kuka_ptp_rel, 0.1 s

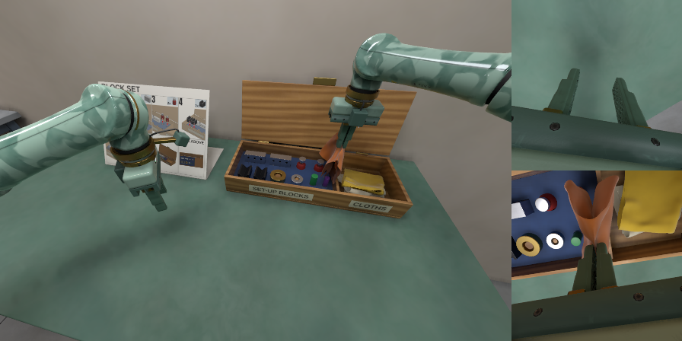R joints 115 32 -107 67 140 -106 76, 605 -247 1038, 1 1 -100, -16 -99 -1, 3. L joints 85 49 -68 116 136 -132 43, 440 223 998, -1 0 -100, -94 -35 1, 43. Torso joints 301. Base. Head 0 43. Camera 164 0 1341, 73 0 -68, 0 -100 0

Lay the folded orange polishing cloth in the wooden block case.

R: PTP_REL {A1 -0.68, A2 1.12, A3 0.39, A4 0.74, A5 -0.92, A6 0.95, A7 -1.22}
R: GRIP(2.2)
